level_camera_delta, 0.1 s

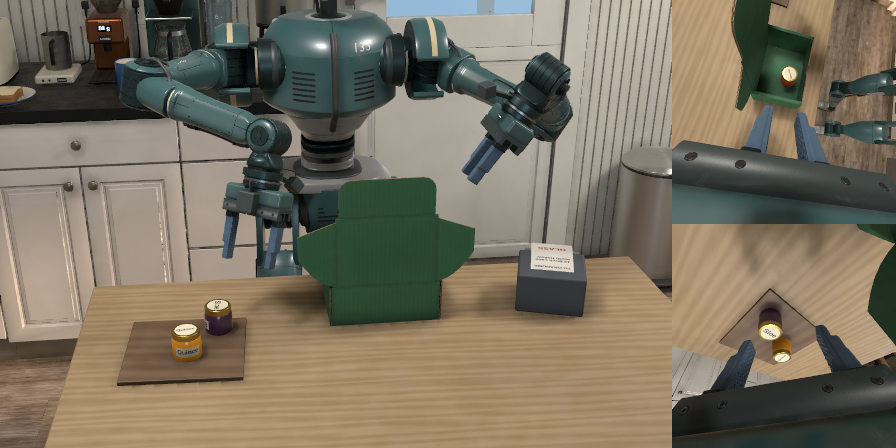R -156 662 1350, -18 93 -32, 88 1 -48, 76. L 236 545 1441, -57 82 -7, -12 0 99, 28. Base. Camera 1655, 0 41 91, 100 1 0

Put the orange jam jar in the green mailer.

R460500458497510502500 L500500500 B500500500
